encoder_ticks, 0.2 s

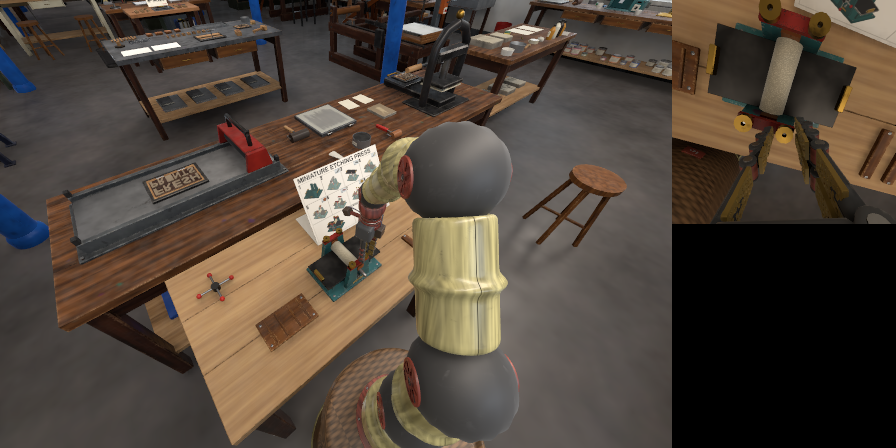R joints 24 0 34 105 0 40 126, 455 -189 154, 0 0 -100, 49 -87 0, 33. Torso joints 269. Base. Head -29 48. Camera 45 151 898, 58 -32 -75, -48 -88 0
2323,2053,2439,3245,2051,2501,3484,33,269,0,0,2048,1722,2597

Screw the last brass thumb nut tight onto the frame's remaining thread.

2316,2030,2420,3250,2043,2541,3487,39,269,0,0,2048,1722,2597
